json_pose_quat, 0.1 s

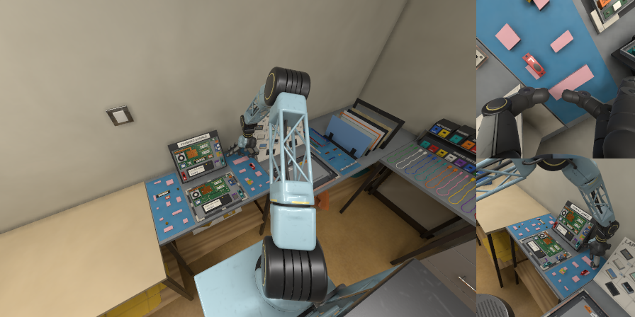R 755 -259 60, -1 2 -100, 61 79 1, 21, tips 0 -23 158, 30 121 160, 0 21 160, -30 124 157. Base. Camera 12 167 936, 62 -30 -72, -44 -90 0
{"arm": {"position": [0.755, -0.259, 0.060], "rotation": [0.008, -0.324, -0.946, -0.010], "gripper": 0.021, "thumb": [0.000, -0.023, 0.158], "index": [0.030, 0.121, 0.160], "middle": [0.000, 0.021, 0.160], "ring": [-0.030, 0.124, 0.157]}, "base": [0.000, 0.000, 0.000]}

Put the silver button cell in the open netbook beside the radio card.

{"arm": {"position": [0.775, -0.255, 0.053], "rotation": [0.009, -0.312, -0.950, -0.006], "index": [0.030, 0.125, 0.157]}}
